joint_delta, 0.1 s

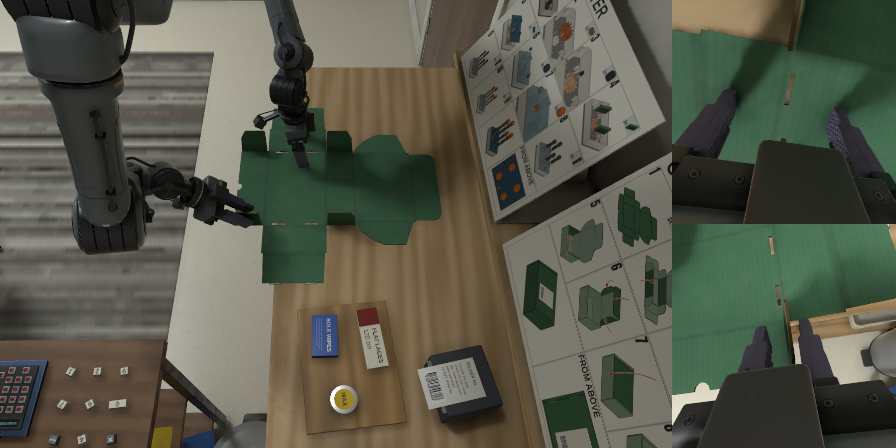R joints -8 22 -103 74 78 -31 46, 125 -119 830, 73 0 -69, 0 -100 -1, 30. L joints 23 29 -89 84 -27 -52 111, 255 112 796, 14 0 -99, 0 -100 0, 94. Torso joints 666. Base. Camera 316 -733 1831, 2 51 -86, 100 -1 1

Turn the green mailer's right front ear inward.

R451461533414530585510496 L499495491486515507494501 B500500500
